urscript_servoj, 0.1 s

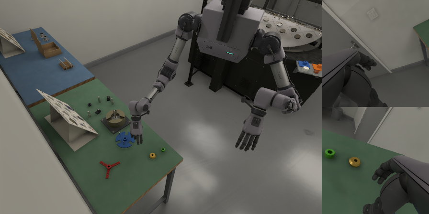R joints 10 10 70 38 -53 -49, 498 -287 78, 0 2 -100, 83 56 1, 56, tips 15 11 124, 24 82 125, 5 82 125, -11 40 66, -27 38 59. L joints 9 40 127 -145 92 -157, 440 270 409, 0 0 -100, -100 0 0, 96, tips 15 12 123, 26 -105 124, 5 -106 125, -16 -106 122, -40 -102 103. Torso joints 737. Base. Camera 1138 142 1193, -63 -28 -72, -46 88 5
servoj([0.1714, 0.1758, 1.2301, 0.6673, -0.9214, -0.8487]) # right
rq_move(106) # right
set_thumb([0.015, 0.011, 0.124]) # right
set_index([0.024, 0.082, 0.125]) # right
set_middle([0.005, 0.082, 0.125]) # right
set_ring([-0.011, 0.040, 0.066]) # right
set_little([-0.027, 0.038, 0.059]) # right
servoj([0.1639, 0.7035, 2.2097, -2.5316, 1.6022, -2.7460]) # left
rq_move(0) # left
set_thumb([0.015, 0.012, 0.123]) # left
set_index([0.026, -0.105, 0.124]) # left
set_middle([0.005, -0.106, 0.125]) # left
set_ring([-0.016, -0.106, 0.122]) # left
set_little([-0.040, -0.102, 0.103]) # left
set_torso([0.737])
set_base([0.000, 0.000, 0.0000])

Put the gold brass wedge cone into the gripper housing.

servoj([0.2312, 0.0758, 1.1292, 0.5926, -0.8898, -0.8964]) # right
set_index([0.024, 0.083, 0.125]) # right
set_ring([-0.012, 0.041, 0.065]) # right
servoj([0.1641, 0.7045, 2.2085, -2.5292, 1.6006, -2.7453]) # left
set_base([0.000, 0.000, -0.0001])
